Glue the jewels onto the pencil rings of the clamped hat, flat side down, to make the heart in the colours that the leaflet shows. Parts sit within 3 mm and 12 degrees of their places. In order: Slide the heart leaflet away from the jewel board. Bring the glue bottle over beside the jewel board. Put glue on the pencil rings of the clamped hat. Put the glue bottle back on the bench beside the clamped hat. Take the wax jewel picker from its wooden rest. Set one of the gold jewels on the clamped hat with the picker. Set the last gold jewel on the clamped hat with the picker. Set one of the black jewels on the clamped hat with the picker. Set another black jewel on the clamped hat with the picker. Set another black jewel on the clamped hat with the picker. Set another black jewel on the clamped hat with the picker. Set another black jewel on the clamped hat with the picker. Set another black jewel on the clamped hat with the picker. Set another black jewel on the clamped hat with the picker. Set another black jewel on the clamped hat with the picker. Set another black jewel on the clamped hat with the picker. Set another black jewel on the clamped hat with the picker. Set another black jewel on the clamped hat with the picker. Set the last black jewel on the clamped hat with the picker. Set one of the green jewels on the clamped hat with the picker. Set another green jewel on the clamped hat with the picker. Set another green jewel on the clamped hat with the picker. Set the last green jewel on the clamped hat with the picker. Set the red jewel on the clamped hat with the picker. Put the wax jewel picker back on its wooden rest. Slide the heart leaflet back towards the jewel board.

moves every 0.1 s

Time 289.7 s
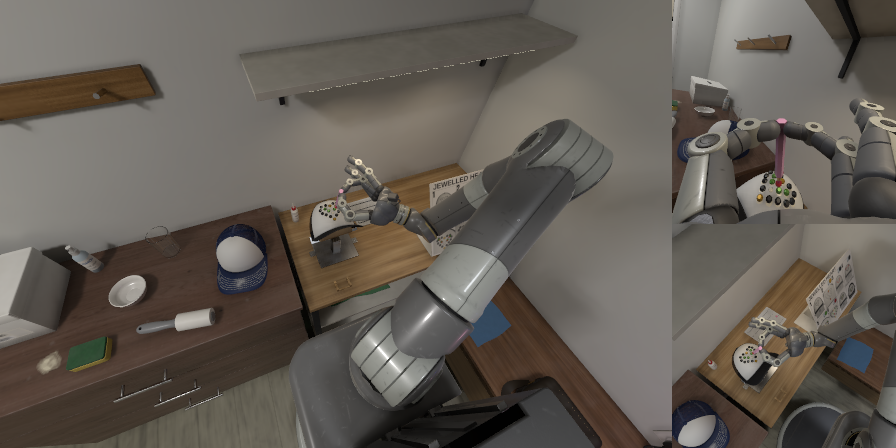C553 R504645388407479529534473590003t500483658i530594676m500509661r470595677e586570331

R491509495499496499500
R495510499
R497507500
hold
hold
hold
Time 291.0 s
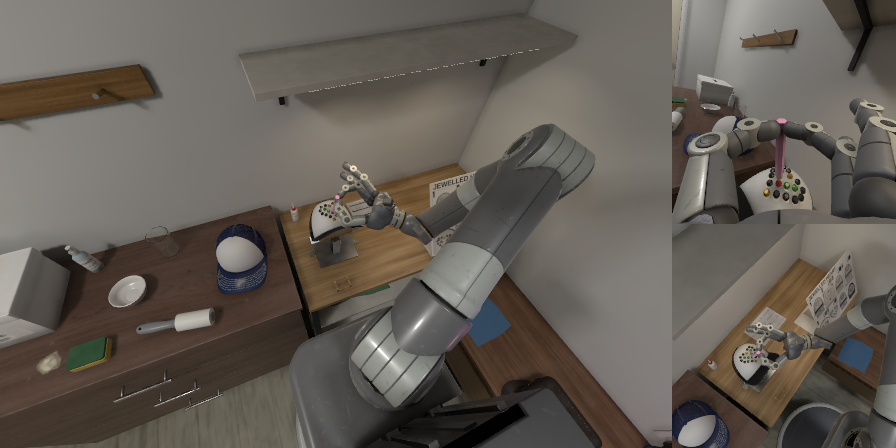C553 R502651388406480527532473591003t500483658i530594676m500509661r470595677e585574335

hold
R499501500
hold
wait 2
R500499500
R500497499e497497501
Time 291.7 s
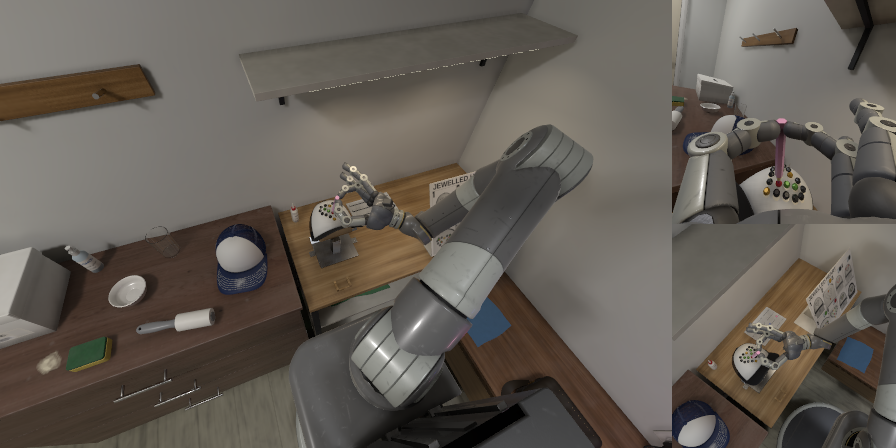C553 R502652388406480527532473591003t500483658i530594676m500509661r470595677e585575335

R500495498
R500495498
R501496499
R501497499
R500498499
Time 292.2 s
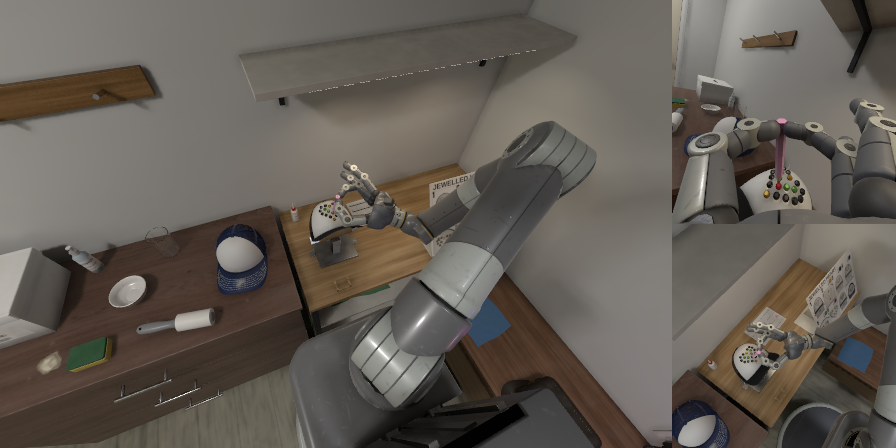C553 R502650387406480527532473591003t500483658i530594676m500509661r470595677e584573334

hold
hold
hold
R500497499
R501494498500499500500
R504493496503498497500
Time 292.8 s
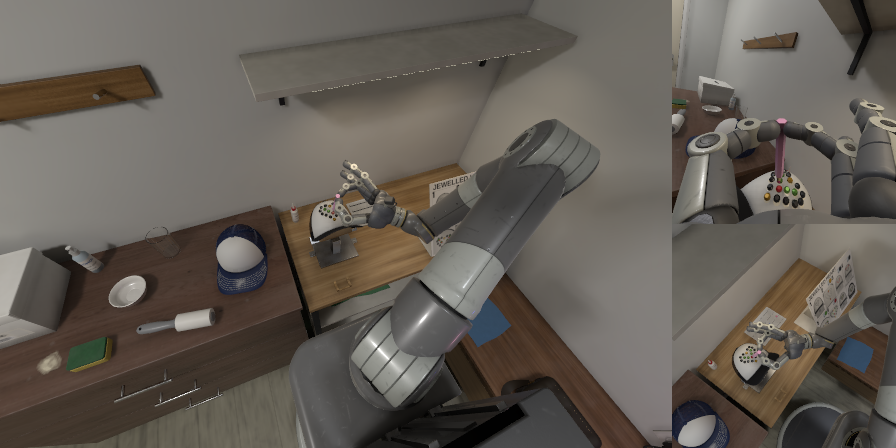C553 R502648386405481526531473591003t500483658i530594676m500509661r470595677e584571334

R509493495507497493500
R518495492512496487500
R528499489516495481500
R535507490518497477500
R537515494518500474500
